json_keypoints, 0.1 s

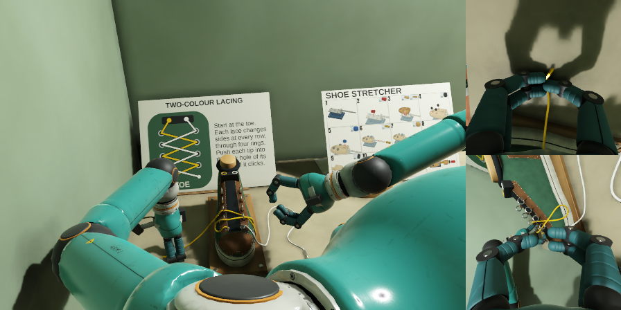R 471 -95 129, 69 52 -50, -42 -28 -86, 13, tips 0 -16 130, 12 14 131, -12 14 131. L 575 125 0, 1 0 -100, 99 -12 1, 0, tips 0 8 129, 12 -5 131, -12 -2 130. Base. Camera -125 320 613, 79 -42 -44, -49 -87 -5
{"right": {"points": [387.5, -156.4, 189.1, 477.6, -90.0, 142.8, 463.7, -99.1, 114.4], "thumb": [0.0, -15.9, 129.7], "index": [11.5, 14.0, 130.7], "middle": [-11.5, 14.1, 130.6]}, "left": {"points": [573.7, 125.7, 120.2, 584.5, 124.1, 0.3, 564.6, 126.5, 0.1], "thumb": [0.0, 8.1, 129.4], "index": [11.5, -4.7, 131.1], "middle": [-11.5, -2.2, 130.0]}, "base": [0.0, 0.0, 0.000]}

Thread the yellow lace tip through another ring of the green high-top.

{"right": {"points": [387.7, -156.4, 188.7, 477.7, -89.9, 142.4, 463.8, -99.0, 114.0], "index": [11.5, 13.8, 131.2], "middle": [-11.5, 14.2, 130.5]}, "left": {"points": [573.5, 125.1, 117.8, 584.2, 123.0, -2.1, 564.5, 126.4, -2.2], "thumb": [0.0, 4.9, 127.3], "index": [11.5, -1.5, 129.6], "middle": [-11.5, -0.9, 129.3]}, "base": [-0.1, 0.3, 0.000]}
